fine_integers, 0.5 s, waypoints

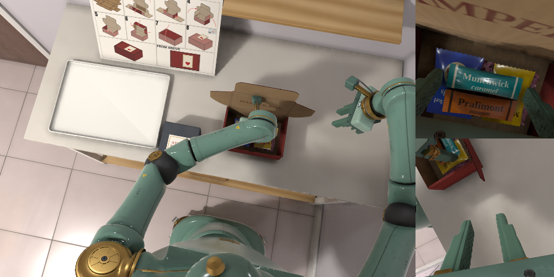R 549 -234 1012, -1 30 -95, 97 -24 -8, 29. L 511 -19 849, 22 0 -98, 4 -100 1, 101. Base. Camera 217 68 1923, 21 5 -98, 21 -98 -1
54906,-23445,101239,-22794,-17674,-2594,2940,51108,-1867,84932,31155,570,3389,10110,0,0,0

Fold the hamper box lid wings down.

56462,-18065,101808,-21665,-19813,-2903,3340,50938,-1370,90331,30972,-216,3676,9510,19,1,-1
